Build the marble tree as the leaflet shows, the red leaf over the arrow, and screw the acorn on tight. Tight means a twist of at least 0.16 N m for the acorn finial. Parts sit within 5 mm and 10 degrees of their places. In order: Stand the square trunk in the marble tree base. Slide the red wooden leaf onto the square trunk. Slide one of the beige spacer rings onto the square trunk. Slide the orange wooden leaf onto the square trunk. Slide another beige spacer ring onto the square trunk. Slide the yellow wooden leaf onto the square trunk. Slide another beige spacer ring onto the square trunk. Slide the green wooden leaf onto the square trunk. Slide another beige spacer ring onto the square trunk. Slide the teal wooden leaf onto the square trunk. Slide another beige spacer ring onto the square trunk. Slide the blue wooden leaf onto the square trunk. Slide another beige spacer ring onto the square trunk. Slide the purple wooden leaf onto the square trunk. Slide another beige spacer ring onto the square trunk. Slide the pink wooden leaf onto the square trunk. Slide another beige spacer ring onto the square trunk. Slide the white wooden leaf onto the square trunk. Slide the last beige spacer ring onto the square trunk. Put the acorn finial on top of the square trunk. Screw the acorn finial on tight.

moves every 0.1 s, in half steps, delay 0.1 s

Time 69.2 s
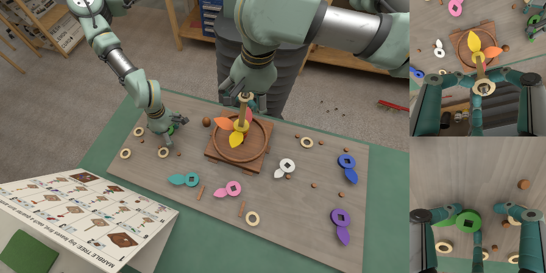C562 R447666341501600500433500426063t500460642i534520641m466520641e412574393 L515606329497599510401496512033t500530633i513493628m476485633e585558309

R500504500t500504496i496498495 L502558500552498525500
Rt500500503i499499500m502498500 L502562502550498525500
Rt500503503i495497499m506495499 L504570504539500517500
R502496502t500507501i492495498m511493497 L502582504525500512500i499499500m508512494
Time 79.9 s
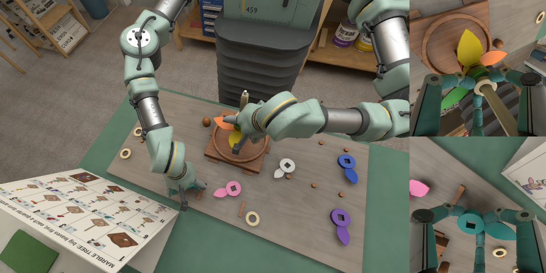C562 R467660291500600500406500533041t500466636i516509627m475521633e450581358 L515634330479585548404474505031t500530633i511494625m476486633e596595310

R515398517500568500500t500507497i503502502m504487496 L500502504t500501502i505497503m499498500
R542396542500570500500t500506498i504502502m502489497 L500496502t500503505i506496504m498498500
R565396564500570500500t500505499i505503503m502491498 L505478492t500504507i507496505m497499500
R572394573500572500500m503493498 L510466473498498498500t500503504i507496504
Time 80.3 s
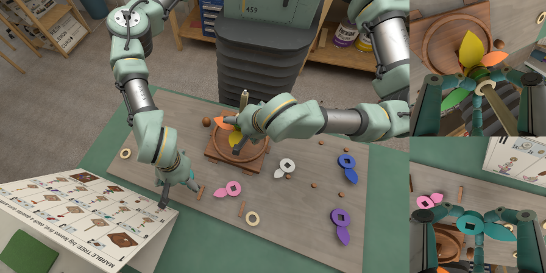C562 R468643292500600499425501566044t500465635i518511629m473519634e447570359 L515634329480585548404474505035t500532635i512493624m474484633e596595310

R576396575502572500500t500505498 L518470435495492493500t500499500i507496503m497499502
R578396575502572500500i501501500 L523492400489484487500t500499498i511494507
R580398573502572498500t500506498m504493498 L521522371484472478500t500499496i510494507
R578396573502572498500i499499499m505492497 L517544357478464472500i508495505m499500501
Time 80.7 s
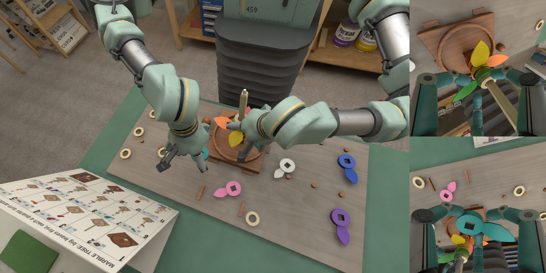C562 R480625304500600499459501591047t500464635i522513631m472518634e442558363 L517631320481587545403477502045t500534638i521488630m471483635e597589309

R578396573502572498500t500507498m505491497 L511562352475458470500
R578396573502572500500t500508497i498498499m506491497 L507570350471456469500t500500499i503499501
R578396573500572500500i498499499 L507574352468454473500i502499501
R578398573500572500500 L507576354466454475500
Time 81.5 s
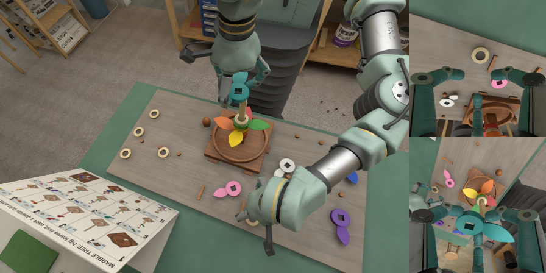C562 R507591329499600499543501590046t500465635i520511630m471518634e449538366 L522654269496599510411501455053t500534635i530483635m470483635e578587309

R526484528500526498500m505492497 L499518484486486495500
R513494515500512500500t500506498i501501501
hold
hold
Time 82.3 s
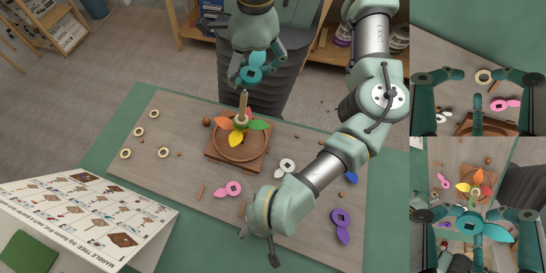C562 R514587335500600500560500580047t500465635i521512631m471518634e452537365 L522659262500600500417500445053t500534636i530483635m470483635e574589311

R491508509493498491500 L501514506500502500500
R489526511489498489500 L501530506
R489548511489498491500 L500540504
R493566507493498493500 L497540506
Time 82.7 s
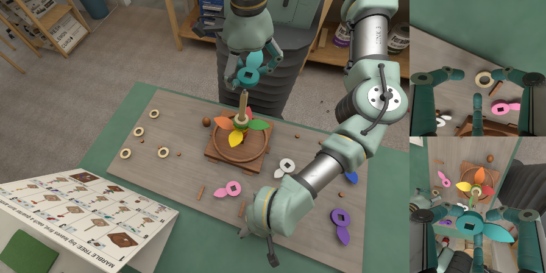C562 R512590335504600496560501580047t500465635i521512631m471518634e448540366 L522663263500600500416500446053t500534636i530483635m470483635e573591311

R495572506 L500528504
R500566504 L502516504t500494497i496502497m504503497
R502554504496500498500 L504506504
R502548502486500497500 L504504504i496503498
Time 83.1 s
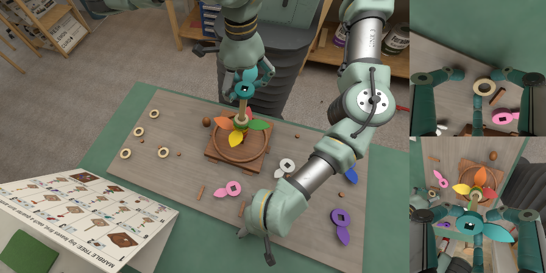C562 R512602336506600493559502581047t500465635i521512631m471518634e443549365 L522668263500600500416500446048t500532634i528484634m472484634e571594312

R500550502475502492500 Lt500503501i497502499m499499500
R498554502461502487500 L502500504t500502502m501501500
R498556502451502482500 Lt500499500i495503497m505503498
R500560502449500481500 L502494504t500494499i491505495m509506496
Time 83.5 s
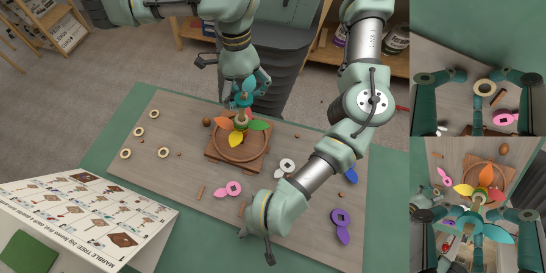C562 R512610335510598481560509580047t500465635i521512631m471518634e439557366 L522669263500600500416500446045t500531633i525486633m473484633e571595312

R502566502455500484500 L502482504t500494498m510506495
R504572502469500489500 L501460508500502500500t500493497i493504497m509506496
R504578502482500494500 L501438514500506500500t500490495i494504499m509509496
R502572502492500497500 L500424526500510500500e527468488
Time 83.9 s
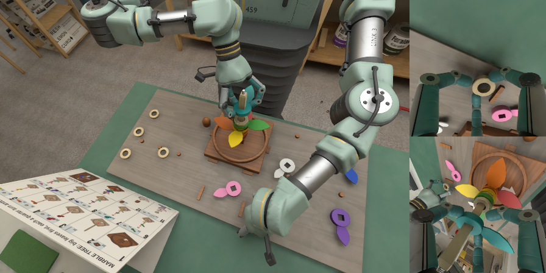C562 R512623334520587455562525575047t500465635i521512631m471518634e432571369 L522665263500600500416500446034t500530633i516491628m478484632e572594312

R502554504 L498420544500516500500t500492497i498501501m506509497
R500530504t500503499m503496499 L497418560500518500500t500495498i502499502m503509498
R500512504t500500499m501500500 L496416570502520500500t500496498i504498502m502508498
R500502502t500498502i501501500m499501502 L495416574502522500500t500497498i504497502m501507499
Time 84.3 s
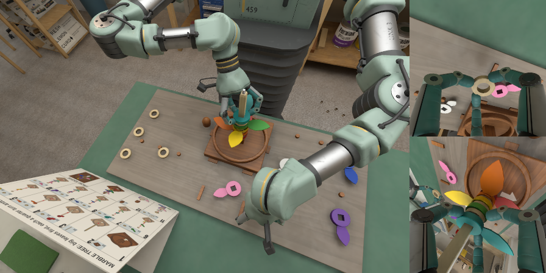C562 R512632334521586453562526574047t500465635i521512631m471518634e431579370 L521652270500600499411499454033t500529633i514492629m477484633e580587309

R502494502t500497503i503502500m497501504 L495416576502522500500i504497502m501505499
R499476506t500495506i504502500m496501505 L495416576502522498500t500494497i500499500m504507497
R495454514t500494506i509505508m495502507 L493416576502520498500t500492496i496503497m509509494
R477444530502500500500t500498503i509505509m498500503 L493416576500520500500t500491496i494504496m510510493
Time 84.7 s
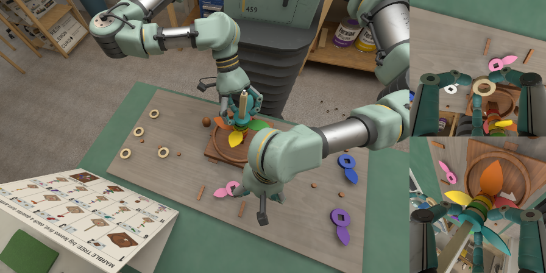C562 R512631335521586453562526574055t500460640i524514631m467520638e431579370 L520637283500600500406500466037t500529633i517489631m475484633e586579308

R450456546504500502500t500502500i508504508m500499501 L493418576500520500500
R413482551510500505500t500508494i501500498m505496494 L495418576500522500500t500493498i499501500m507510496
R378508541515500507500i498499496 L493416576502522498500t500495498i503498502m504509497
R353530527519500508500m503498496e402502630 L493416576502522500500t500496499i504497503m503508498
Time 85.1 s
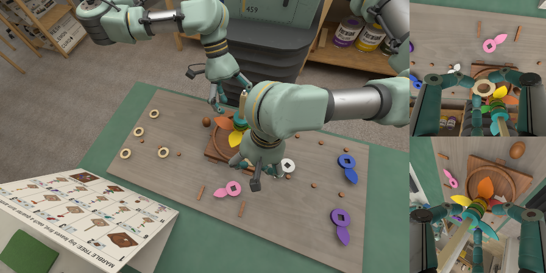C562 R502625341519588456561525575057t500463639i531518638m469518638e424574377 L519623296500600499402500478032t500529633i513492628m477484632e588570308

R342546516521500508500t500500499 L491416576502520500500t500497499i505497503m502506499
R340554514523500508500 L493418574502520500500t500494498i501500501m505508497
R340558512523502510500 L495416574500520498500t500491496i496503497m509510494
R340560512523502510500 L497416574500522500500i494503496m510510493e483454509
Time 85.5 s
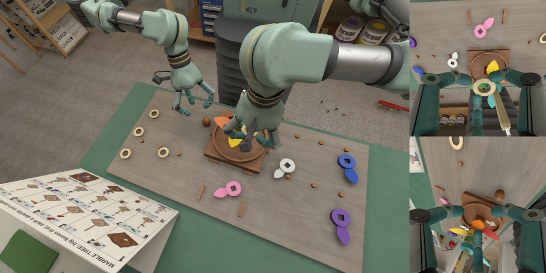C562 R474633345515593468560517578053t500465636i529517635m470517636e409575399 L517609309500600500400500491036t500529633i517490631m475485633e588561309

R340562510523502512500t500501499 L497418574500522500500m510511494e479454510
R340560510523500510500 L498422572502520500500t500494497i501499501m507510496
R340560510523500510500 L496430572502520500500t500495498i504498503m504508497
R342560510523500510500 L496448564502518500500t500497498i505497503m503507498
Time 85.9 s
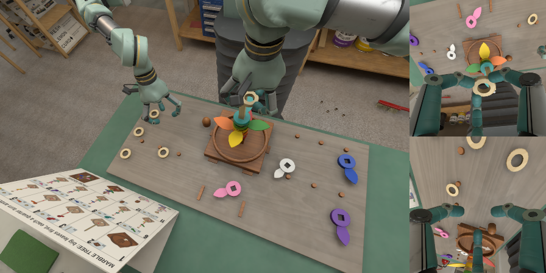C562 R446644346509598481560510579053t500465635i529517635m470517636e403576415 L516595321500600500400500504032t500529633i513492628m476484633e585552310

R348560511523500512500 L499466552500514500500t500497499i505498503m502505499
R371556509521500512500 L501484532500510500500t500496498i502499501m503506498
R405548506519500512500 L503492516t500493497i498501499m507508496
R444536503513500509500 L503498506t500491496i494503496m510510493
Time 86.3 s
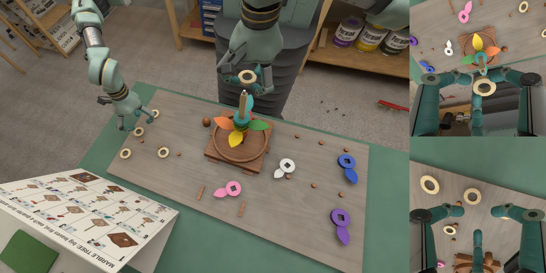C562 R420655348504600495560502580053t500466635i529517635m470517636e402578418 L515590329500600500401500512037t500530633i518490631m475485633e582547312

R476522500509500507500 Lt500491496
hold
Lt500494498i501500501m506509496
Lt500496499i504498503m504508498
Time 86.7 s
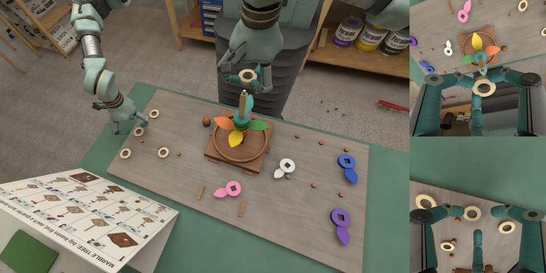C562 R414660348500600500560499580053t500466635i529517635m470517636e403579415 L515590330500600500401500513032t500529632i513492628m476484632e582547312

Lt500497499i505497503m503507498
Lt500495498i503498502
Lt500493497i498501499m507509496
Lt500491496i495503497m510510494
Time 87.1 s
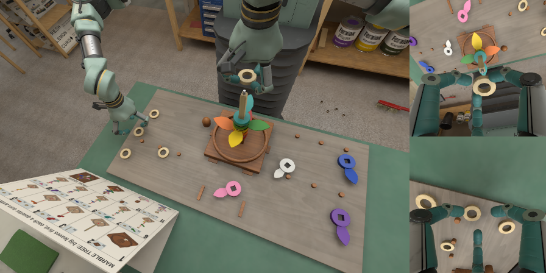C562 R414659348500600500560500580053t500466635i529517635m470517636e403579415 L515590330500600500401500513036t500530633i517490630m476485633e582547312

Lm510511494
R504496500 L504496502
Lt500494498i502499501m506510496
Lt500495498i504498502m504508497
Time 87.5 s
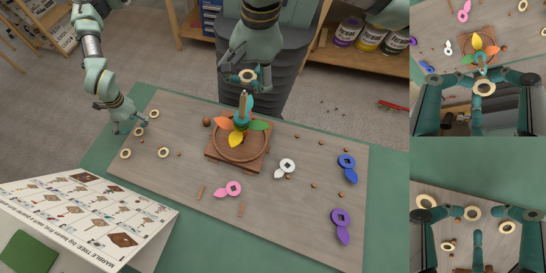C562 R415659348500600500560500580053t500466635i529517635m470517636e403579415 L515590330500600500401500513032t500529633i513492628m476484633e582547312

L504498500t500496499i505497503m503507498
Lt500495498i503498502m503507497
Lt500493497i498501499m507509495
Lt500491496i495503497m510511494
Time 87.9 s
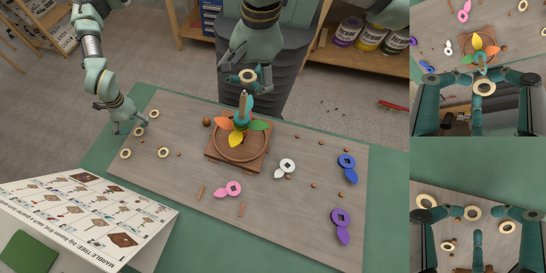C562 R415659348500600500560500580053t500466635i529517635m470517636e403579415 L515590330500600500401500513036t500529633i517490630m475485633e582546312

L500508500502498496500m510511494
L498522496505498494500t500493497i498501499m508510495
L498544496505498494500t500495498i502499501m505509496
L500560496504500496500t500496498i504497502m503507497
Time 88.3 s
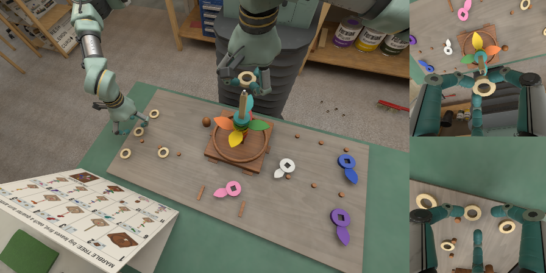C562 R415659348500600500560500580053t500466635i529517635m470517636e403579415 L515592329502600502401502512032t500529633i513492628m476485633e581547312

L502564500t500497499i505497503m503506498
L504558500502500500500t500495498i503498502
L504552500508500505500t500493497i499501499m507508496
L504548500519500512500t500491496i495504497m510510494
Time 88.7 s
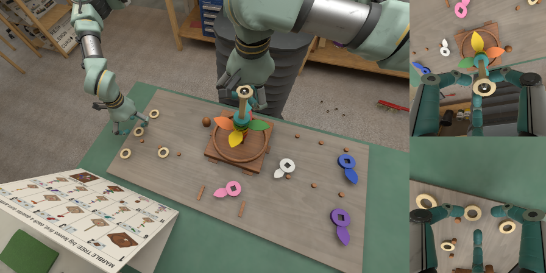C562 R415659348500600500560500580053t500466635i529517635m470517636e403579415 L515603329503600504401503512036t500530633i517490631m475485633e580554310

L504550502534498519500
L506554501548498524500t500493497i498501499m509510495
L506556501554498527500t500495498i502499501m505509496
L504560500554498527500t500496498i504497502m503508497e548626502
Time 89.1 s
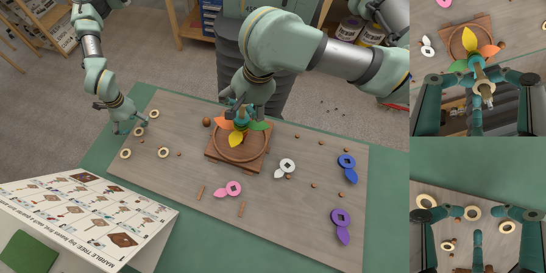C562 R415659348500600500560500580053t500466635i529517635m470517636e403579415 L515612329492597525401489510032t500529633i513493628m476484633e586568308

L504566502540500522500t500497499i505497503m502506498e536608507
L502572502527500514500t500496498i503498501m503506497
L502562502513500507500t500493497i498501499m508508496
L502546504t500494497i496502498m507507496
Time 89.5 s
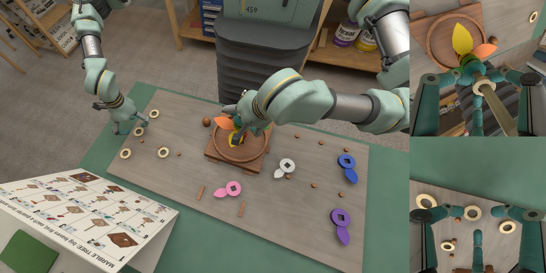C562 R415659348500600500560500580053t500466635i529517635m470517636e403579415 L515624330481587546403476506037t500530633i518490631m475485633e594587308

L502526502t500498499i499501499m502503499
L504514502t500501501i503499502m499500500
L504506502t500502503i506497504m498499500
L504498500t500503505i508496505m497498501
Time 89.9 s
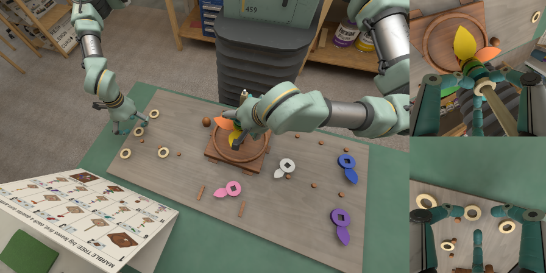C562 R415659348500600500560500580053t500466635i529517635m470517636e403579415 L515628330480586547403475505035t500531633i513492626m474485633e595591309

L509482491t500505506
R502496500 L520468478500496498500t500502503i507496504m498499501
L552470458499484490500t500499498i509495504m498499502
L587486447498468480500t500499497i510494506m498499503
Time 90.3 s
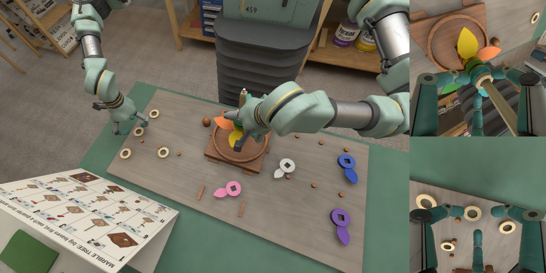C562 R414659348500600500560500580053t500466635i529517635m470517636e403579415 L516625327480586547403476504045t500535639i521488631m471483634e596590309

L627510451495446467500t500503503i512493511m494497508
L652530463492428459500t500506505
L665546474490416455500t500506505i505497505
L666556481490412455500t500503502m499500501
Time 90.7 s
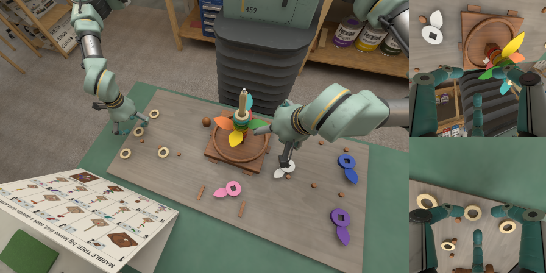C562 R415659348500600500560500580053t500466635i529517635m470517636e403579415 L538628319483591538404494472061t500538641i533481641m466480642e612586311

L664560482490410459500t500503501
L662564482487410463500t500500499
L660564484485408465500t500499499i501500500
L660564484485408469500
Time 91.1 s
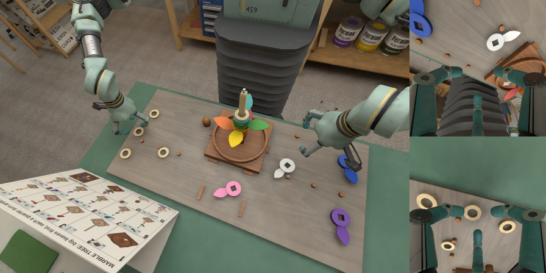C562 R415659348500600500560500580053t500466635i529517635m470517636e403579415 L566639315489596524434511426064t500540642i534480642m465480642e637587321

L656564484482406472500t500500501
L650564485480406476500
L623560489480410480500t500501500
L593552492481420484500
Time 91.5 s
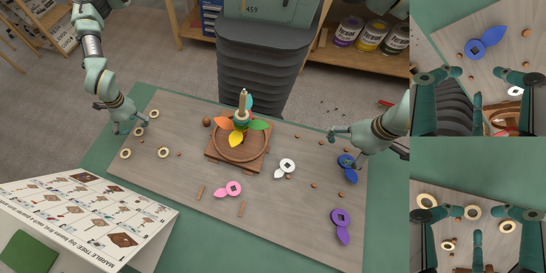C562 R415659348500600500560500580053t500466635i529517635m470517636e403579415 L594651312496599509487509401064t500540642i535480642m465480642e657587336

L553538497487442491500
L522522498490464495500
L504510500
hold
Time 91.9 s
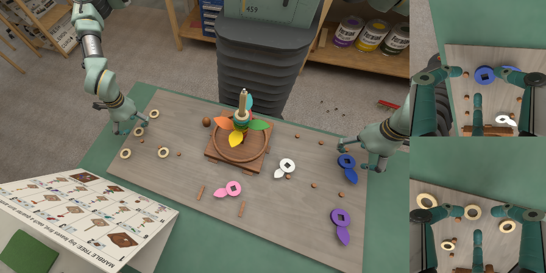C562 R415659348500600500560500580053t500466635i529517635m470517636e403579414 L603658310499600501520501402064t500540642i535480642m465480642e664586344

hold
hold
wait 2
L500496504
L498496504
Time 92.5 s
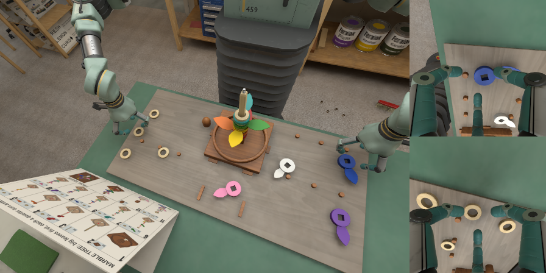C562 R415659348500600500560500580053t500466635i529517635m470517636e403579415 L603658311500600500521500402064t500540642i535480642m465480642e664587344

hold
hold
hold
L500510502
L500522502500500498500
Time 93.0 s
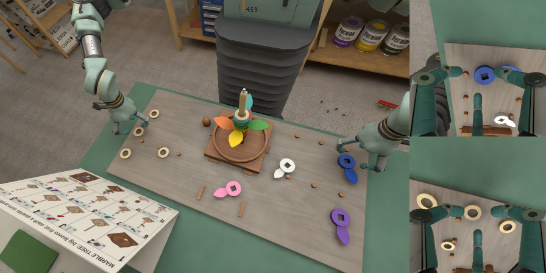C562 R415659348500600500560500580053t500466635i529517635m470517636e403579415 L603658311500600500521500402064t500540642i535480642m465480642e664587344

L500538504
L500542502
L502536504
L502522502
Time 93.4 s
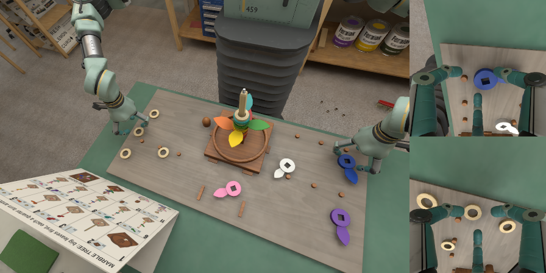C562 R415659348500600500560500580053t500466635i529517635m470517636e403579415 L602663311500600501521500402064t500540642i535480642m465480642e663589344

L502512502
L500508502t500498498i496502495m504502495
Lt500494494i495502494m505503494
L500508502i495502494
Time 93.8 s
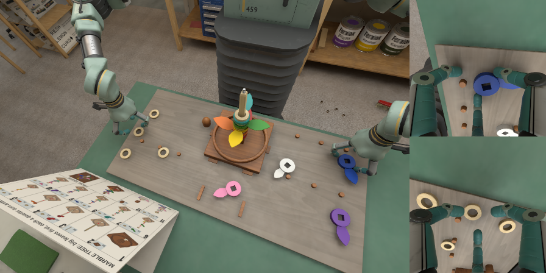C562 R415659348500600500560500580053t500466635i529517635m470517636e403579415 L603666311500600500521500402063t500540641i534481641m466480641e663590344

Li496502495m504502495
Lt500501503i500501500m501501500
Lt500498504i496502500m505504499
L502496504t500494502i493504499m509507498
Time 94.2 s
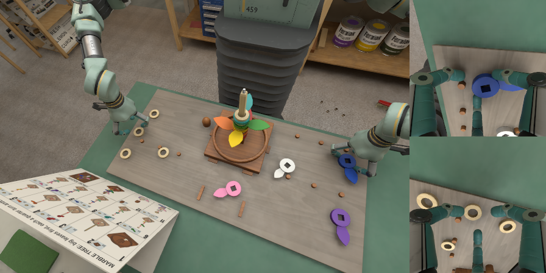C562 R415659348500600500560500580053t500466635i529517635m470517636e403579414 L602667311500600500521500402054t500536636i528484634m470481635e662591343

L502488504t500491499i490506496m512509496
L500474504502504500500t500490498m509508497
L490448505500514500500t500487493i493504494m510510492
L475424508500528500500t500487490m508511492
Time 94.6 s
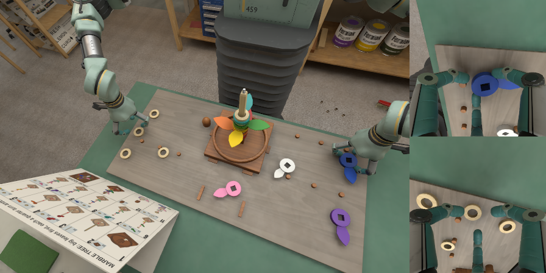C562 R415659348500600500560500580053t500466635i529517635m470517636e403579414 L603666311501600500521500402045t500536640i520488632m475481636e663590344

L446406515500546500500
L418398519500560500500t500490494m507513494
L396394523500570500500t500492497i502499501m506513496
L383392526500572500500t500494498i503498502m504512497
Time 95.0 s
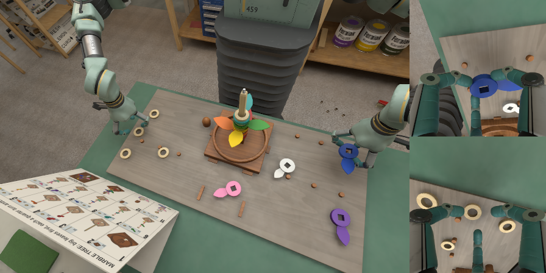C562 R415659348500600500560500580053t500466635i529517635m470517636e403579415 L595651313500600500497500400041t500534635i516490628m474480633e660587339

L381392528502572500500t500495498i505497502m502510497
L379392529502572500500t500495498i504497502m502508498
L381392530502572500500i504498502
L381390530500572500500i501499501
